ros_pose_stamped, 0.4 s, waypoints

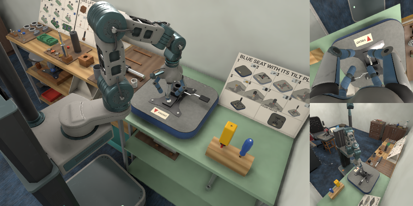R 449 -156 203, 0 0 -100, 84 54 0, 56, tips 0 -38 158, 37 0 157, 0 37 158, -37 0 157. Base. Camera -169 -617 921, 52 46 -72, 68 -73 2
pose: {position: {x: 0.4490, y: -0.1565, z: 0.2030}, orientation: {x: -0.481, y: -0.877, z: -0.001, w: 0.002}}
gripper: {position: 0.0557}
thumb: {thumb_x: 0.0000, thumb_y: -0.0375, thumb_z: 0.1578}
index: {index_x: 0.0375, index_y: 0.0000, index_z: 0.1574}
middle: {middle_x: 0.0000, middle_y: 0.0372, middle_z: 0.1580}
ring: {ring_x: -0.0372, ring_y: 0.0000, ring_z: 0.1574}
base: {forward: 0.0000, left: 0.0000, turn_left: 0.000}

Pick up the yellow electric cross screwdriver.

pose: {position: {x: 0.4478, y: -0.3063, z: 0.2462}, orientation: {x: -0.565, y: -0.825, z: 0.001, w: 0.001}}
gripper: {position: 0.0561}
thumb: {thumb_x: 0.0000, thumb_y: -0.0376, thumb_z: 0.1577}
index: {index_x: 0.0377, index_y: 0.0000, index_z: 0.1574}
middle: {middle_x: 0.0000, middle_y: 0.0375, middle_z: 0.1579}
ring: {ring_x: -0.0373, ring_y: 0.0000, ring_z: 0.1573}
base: {forward: -0.0002, left: 0.0000, turn_left: 0.000}
